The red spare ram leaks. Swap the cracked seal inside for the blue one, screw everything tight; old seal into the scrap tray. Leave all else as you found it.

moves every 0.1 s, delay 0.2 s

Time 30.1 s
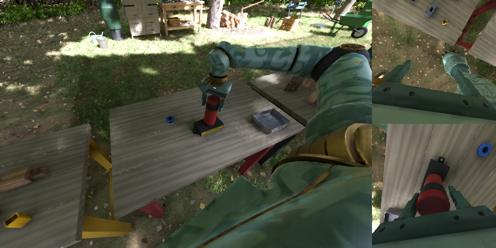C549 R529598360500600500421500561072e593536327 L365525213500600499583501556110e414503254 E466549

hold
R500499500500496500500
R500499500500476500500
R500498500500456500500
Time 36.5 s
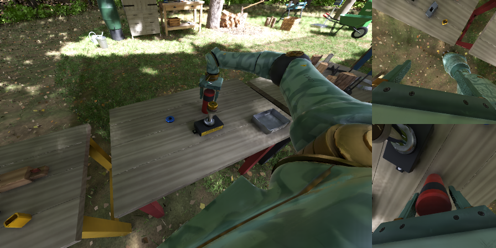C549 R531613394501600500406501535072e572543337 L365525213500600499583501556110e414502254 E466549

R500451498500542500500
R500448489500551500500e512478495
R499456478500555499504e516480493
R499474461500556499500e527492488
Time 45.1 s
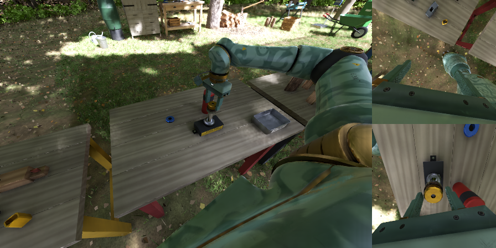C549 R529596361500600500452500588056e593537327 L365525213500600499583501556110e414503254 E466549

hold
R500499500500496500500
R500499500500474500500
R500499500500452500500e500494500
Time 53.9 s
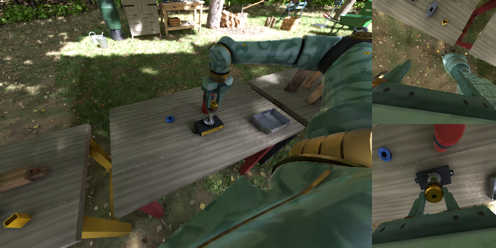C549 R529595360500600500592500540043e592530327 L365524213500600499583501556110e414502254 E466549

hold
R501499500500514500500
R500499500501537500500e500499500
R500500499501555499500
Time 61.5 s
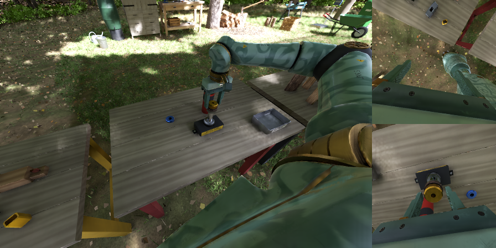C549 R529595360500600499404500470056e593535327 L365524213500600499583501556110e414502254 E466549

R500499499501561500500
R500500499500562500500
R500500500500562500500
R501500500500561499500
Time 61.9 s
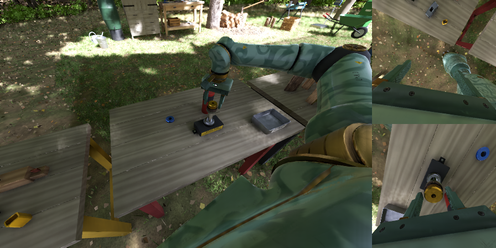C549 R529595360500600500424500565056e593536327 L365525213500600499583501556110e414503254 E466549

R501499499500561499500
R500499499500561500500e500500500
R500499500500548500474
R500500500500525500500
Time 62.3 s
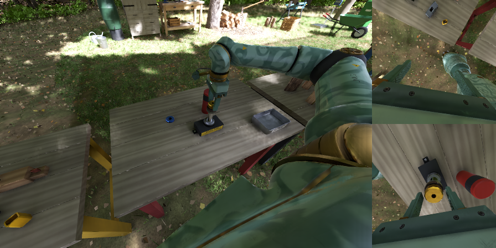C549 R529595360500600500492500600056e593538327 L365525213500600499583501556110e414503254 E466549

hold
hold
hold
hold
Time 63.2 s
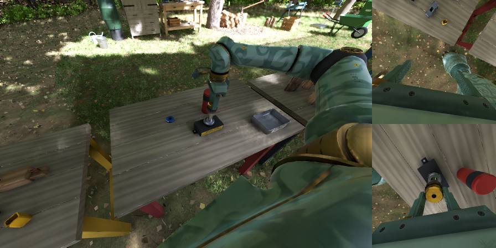C549 R529595360500600500479500598043e593538327 L365525213500600499583501556110e414503254 E466549

R500498501500438500500e500494500
R500498501500438500500
R499497501500439501500
R499497501500439501500
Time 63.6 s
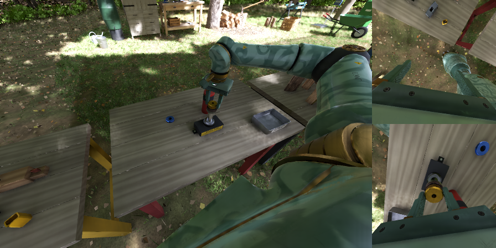C549 R529595360500600500411500545043e593536327 L365525213500600499583501556110e414503254 E466549

R499497501500438501500
R499497501500438501500
R499496501500438501500e500493500
R499496501500438501500
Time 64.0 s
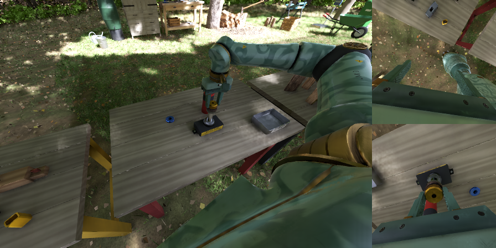C549 R529595360501600500409501459043e593535327 L365525213500600499583501556110e414503254 E466549

R499496501500438502500
R498496500499439502500
R498496500499439501500
R498497500499438501500
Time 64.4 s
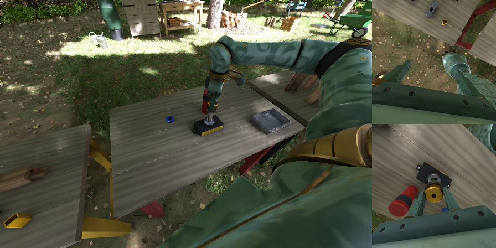C549 R529594360501600500475500403043e593533327 L365525213500600499583501556110e414502254 E466549

R498497500499438501500e500494500
R498497500499438501500
R499497500499439501500
R499497499499439501500
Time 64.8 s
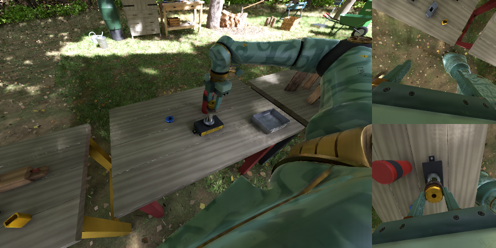C549 R529595360501600500560500420043e593532327 L365525213500600499583501556110e414503254 E466549

R499497499499438500500
R499496499500438500500
R499495499500442500500e498493500 Le500500500
R499496499500463501500e498495500
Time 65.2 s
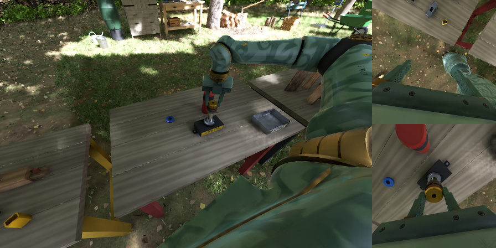C549 R529594360500600500600500496043e593531327 L365525213500600499583501556110e414503254 E466549

Re499498500
R500499500500498500500
hold
hold
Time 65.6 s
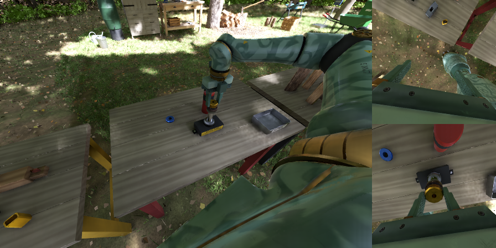C549 R529593360500600500592500539043e592529326 L365525213500600499583501556110e414502254 E466549

R500491499500502500500
R498484498500504500500
R489479491500509500500
R478481483500514500500
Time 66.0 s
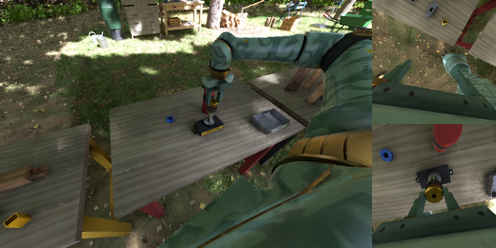C549 R529590360500600500593500537043e592528326 L365525213500600499583501556110e414502254 E466549

R469499476500515500500
R463520472500514500500
R461532471500513500500
R460534470500513501500
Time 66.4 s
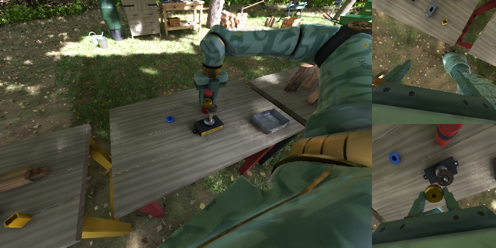C549 R517590352501600500598499517043e585527331 L365525213500600499583501556110e414502254 E466549

R461535470500512501500
R461535470500512501500e460511514
R464539473500513501500
R468543476500513501500
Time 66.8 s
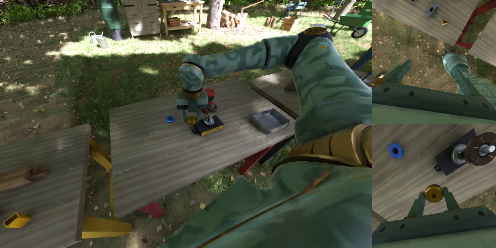C549 R502603341501600500600499502043e574530336 L365525213500600499583501556110e414502254 E466549

R477548481500513501500
R484548487500512501500
R492540493500510501500
R497529498500507501500
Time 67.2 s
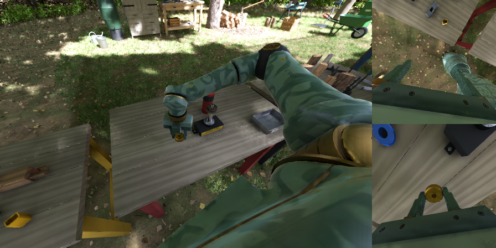C549 R490622332501600500599499483043e558539340 L365525213500600499583501556110e414503254 E466549

R500519500
R500511499
R501505500
hold
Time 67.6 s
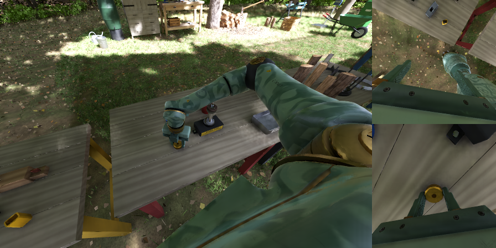C549 R488634331500600500597500475043e554548340 L365525213500600499583501556110e414503254 E466549

hold
hold
R500501500500500500513
hold
hold
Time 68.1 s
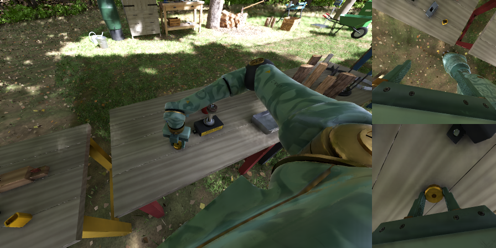C549 R488634331500600500597500475043e554548340 L365525213500600499583501556110e414503254 E466549

hold
R501498499
R501491499
R501481501500501500500
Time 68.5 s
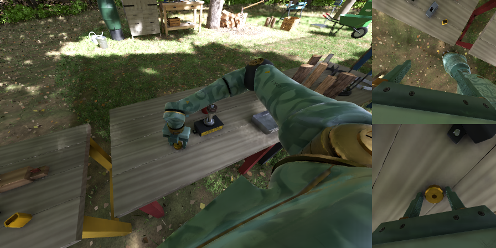C549 R488634331500600500597500475056e554548340 L365525213500600499583501556110e414503254 E466549

R505466504500502500500
R511454507500503500505
R523451516500504499500
R534456524500504499504
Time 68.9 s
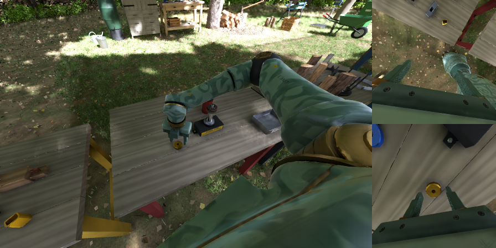C549 R490624332500600500596500473059e556544340 L365525213500600499583501556110e414503254 E466549

R540461529500504500500
R543464530500504500504
R544465531500504499500
R544465531500504499504
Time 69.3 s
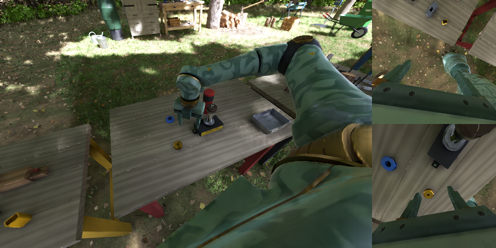C549 R504606342499600500595501467070e572534337 L365525213500600499583501556110e414503254 E466549

R544465531500504499500
R543470530500504499500
R532494523500504499500
R519519514500503499500
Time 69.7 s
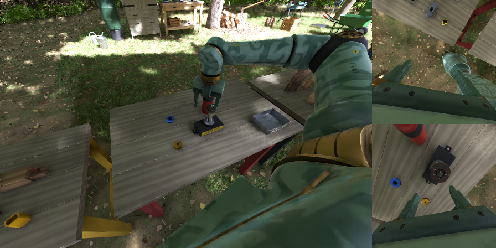C549 R522592355499600500593501462073e588530330 L365525213500600499583501556110e414503254 E466549

R509527506500502499500
R504520502
R501510500
hold
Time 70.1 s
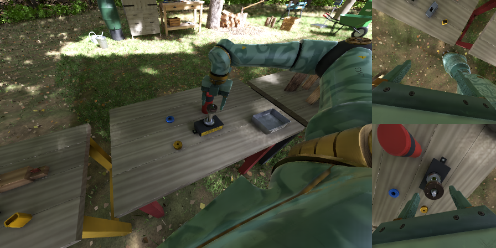C549 R529598360500600500591500459073e593533327 L365525213500600499583501556110e414503254 E466549

hold
hold
R500499499500500500462
hold
hold
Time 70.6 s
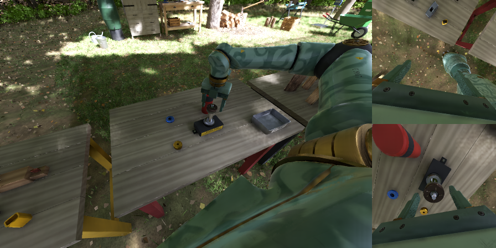C549 R529599360500600500591500458073e593533327 L365525213500600499583501556110e414503254 E466549

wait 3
R500498500
R500494500
R500489500
R500484500
R500480499
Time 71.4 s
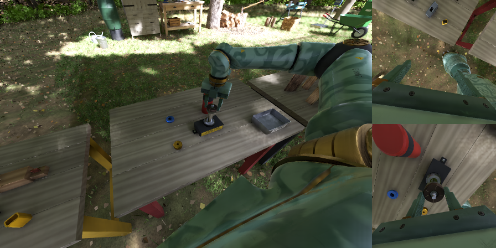C549 R529599360500600499591499458048e593533327 L365525213500600499583501556110e414503254 E466549

R501480499
R501486500
hold
hold
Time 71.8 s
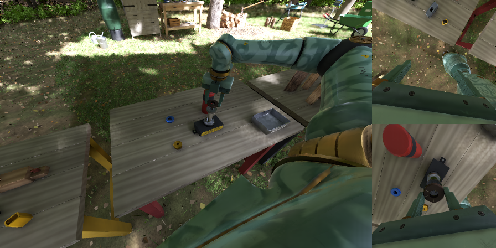C549 R529592360500600500591500458048e593532327 L365525213500600499583501556110e414503254 E466549

hold
R502492499500506500500
R506487500500514500500
R522492502500525500500
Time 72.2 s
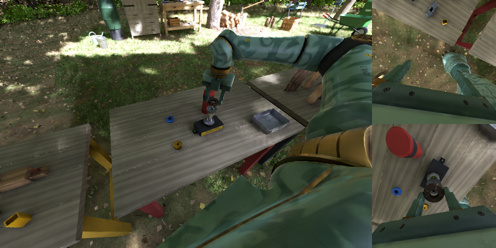C549 R529591360500600500591500458048e593531327 L365525213500600499583501556110e414503254 E466549

R540504504500534500500
R553514505500538500500
R557519505500539499500
R557521505500539499500
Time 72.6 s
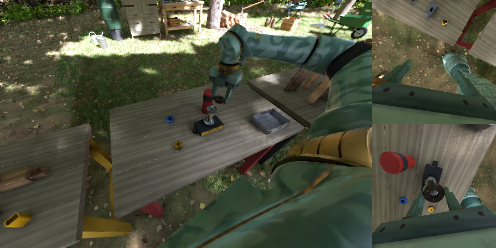C549 R538588361500600500572500431048e599533322 L365525213500600499583500556110e414503254 E466549

R557522505500538499500
R557522505500538499500e520518472
R558521505501538499500e517518473
R557521506501538499500e514516476
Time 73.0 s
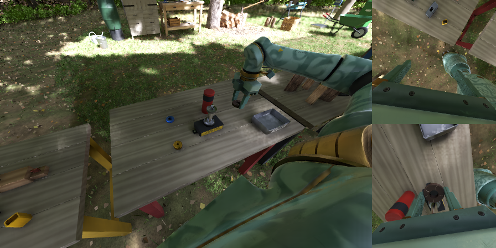C549 R565598364500600499517499401048e613543307 L365525213500600499583501556110e414503254 E466549

R557521506500538500500e511513479
R557522505500538500500
R557522506500538499500
R554520506500537499500
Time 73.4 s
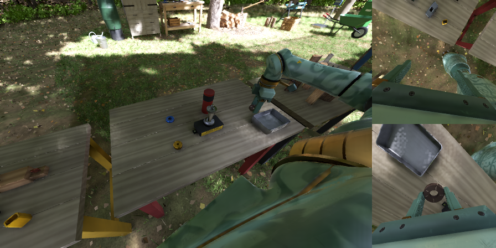C549 R586606366499600499468499405048e617547300 L365525213500600499583501556110e414502254 E466549

R549518505501533499500e501508496
R537514504501525499500
R524509503500516499500
R511503502500507499500
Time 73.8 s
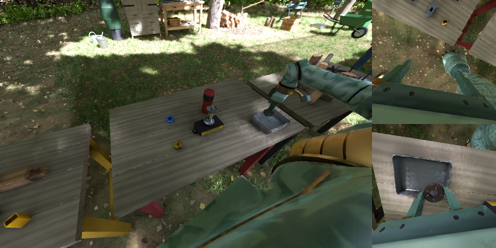C549 R609615367499600499424499435048e619550296 L365525213500600499583501556110e414502254 E466549

R503500501
hold
hold
R501505499
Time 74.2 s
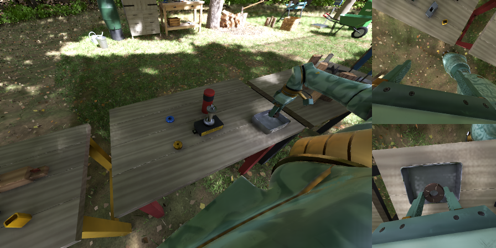C549 R616618368500600500416500446048e619551297 L365525213500600499583501556110e414502254 E466549

R503512499
R504522500
R503530500e496496509
R502528500e496492510
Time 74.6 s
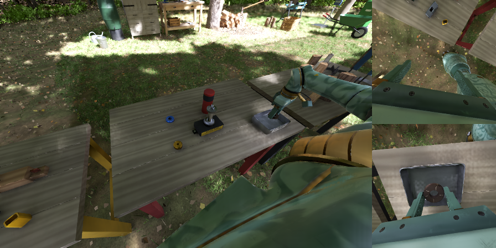C549 R616621368500600499416500446048e618551297 L365525213500600499583501556110e414503254 E466549

R501521500e496492509
R500514499e497495506
R500509500e497496505
hold
